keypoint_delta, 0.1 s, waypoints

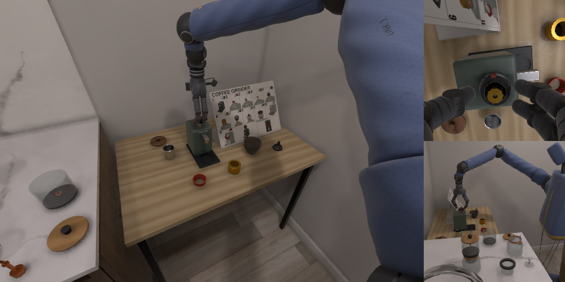R -60 414 742, -1 100 0, 25 0 -97, 51, tips 0 -38 176, 15 36 178, -15 36 178. Base. Head -17 37. Camera 634, 0 61 80, 100 0 0

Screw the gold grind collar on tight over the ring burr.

R510470490496500517504500483t500492500i500509500m500508500 B500500500 E501500
